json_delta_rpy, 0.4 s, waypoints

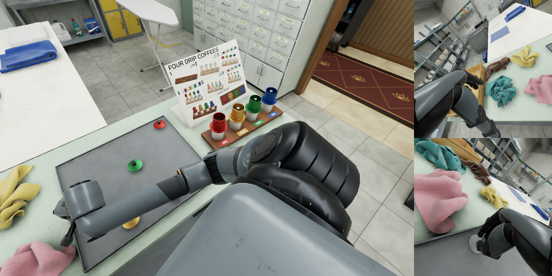R 524 51 44, 3 2 -100, 91 41 4, 7, tips 18 37 122, 25 60 124, 6 61 124, -13 40 64. L 429 466 364, 0 0 -100, -98 -19 0, 96, tips 17 13 122, 29 -106 123, 6 -107 125, -18 -107 121. Base. Head -52 50. Camera 97 -60 660, 39 -50 -77, -79 -62 0

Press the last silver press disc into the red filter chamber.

{"right": {"position": {"x": 0.0, "y": 0.0, "z": 0.2}, "grip": 0.13, "thumb": {"thumb_x": -1.0, "thumb_y": -6.0, "thumb_z": 2.0}, "index": {"index_x": -1.0, "index_y": -5.2, "index_z": 0.9}, "middle": {"middle_x": 0.0, "middle_y": 2.0, "middle_z": 1.0}, "ring": {"ring_x": 0.0, "ring_y": -0.2, "ring_z": 2.4}}, "left": {"position": {"x": -0.1, "y": -0.2, "z": 0.1}}, "base": {"forward": 0.0, "left": -0.1, "turn_left": 0.0}}
